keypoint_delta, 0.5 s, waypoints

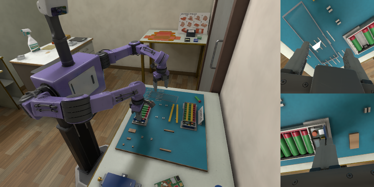R -39 655 651, 0 100 0, -29 0 -96, 1. L 112 592 870, 1 100 0, -91 1 -42, 73. Base. Camera 723, -3 59 81, 100 5 0

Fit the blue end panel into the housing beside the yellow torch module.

R499503501499500495502500504 L500500500 B500500500
